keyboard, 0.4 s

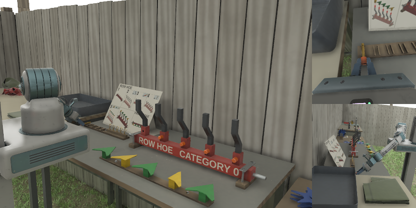R -476 527 1729, 47 71 53, 75 0 -66, 16. Base. Camera 552, 0 22 98, 100 -2 0

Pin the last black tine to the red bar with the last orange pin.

> d21 r26 s39 x16
